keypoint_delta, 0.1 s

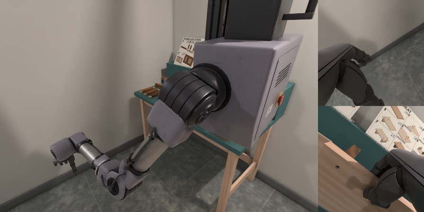R 304 493 1191, 33 91 24, 75 -41 52, 12, tips 14 32 123, 21 58 125, 5 58 125, -12 60 121, -31 63 109. L -475 640 580, 0 100 0, 70 0 -72, 96, tips 15 12 123, 26 -105 124, 5 -106 125, -16 -106 122, -40 -102 103. Base. Camera 669, -2 47 88, 100 4 0

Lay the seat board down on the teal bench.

R477492473495499502476511492t508548470i498470484m500484491r501496498l500497500 L500500500 B500500500
